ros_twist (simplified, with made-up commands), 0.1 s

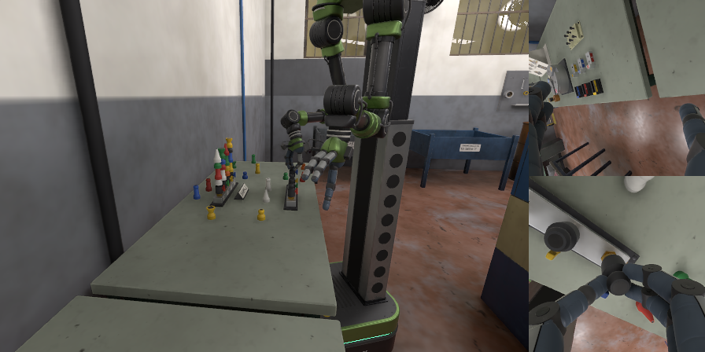R 249 -142 115, 6 -15 -99, 37 -91 16, 12, tips 0 -16 144, 12 14 145, -12 13 146. L 405 523 242, 52 49 -70, -51 -47 -72, 126, tips 0 75 145, 12 -74 147, -12 -74 147. Base. Camera 658 1074 462, -20 -93 -29, -98 21 0

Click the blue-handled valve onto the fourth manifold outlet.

right_twist: {linear: {x: -0.005, y: 0.001, z: -0.043}, angular: {x: 0.05, y: 0.11, z: -0.08}}
right_gripper: {position: 0.000}
right_thumb: {thumb_x: 0.000, thumb_y: 0.000, thumb_z: 0.000}
right_index: {index_x: 0.000, index_y: 0.000, index_z: 0.000}
right_middle: {middle_x: 0.000, middle_y: 0.000, middle_z: 0.000}
left_twist: {linear: {x: 0.000, y: 0.000, z: 0.000}, angular: {x: 0.00, y: 0.00, z: 0.00}}
left_gripper: {position: 0.126}
left_thumb: {thumb_x: 0.000, thumb_y: 0.000, thumb_z: 0.000}
left_index: {index_x: 0.000, index_y: 0.000, index_z: 0.000}
left_middle: {middle_x: 0.000, middle_y: 0.000, middle_z: 0.000}
cmd_vel: {linear: {x: 0.000, y: 0.000}, angular: {z: 0.00}}
